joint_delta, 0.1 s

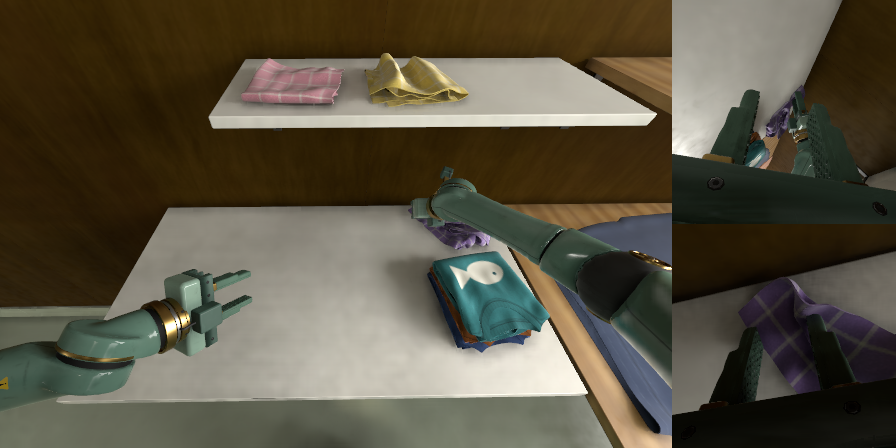R joints 67 28 -74 58 55 -53 -125, 702 -251 778, 60 0 -80, 1 -100 1, 36. L joints 31 71 -63 143 12 -47 2, 398 168 897, 69 -49 -53, 61 -1 79, 39. Torso joints 298. Base. Head 0 48. Camera 161 0 1332, 67 0 -74, 0 -100 0

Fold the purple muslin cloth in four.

R500493499485501510491500 L501499500499502500499500 B500500500
